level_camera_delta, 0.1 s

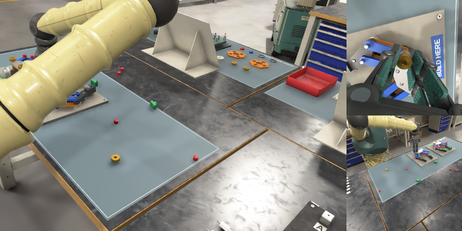R -387 560 985, 0 100 1, -97 0 -24, 24. Base. Camera 648, 5 54 84, 100 -9 0

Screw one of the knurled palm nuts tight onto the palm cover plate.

R500503500500500500476 B500500500
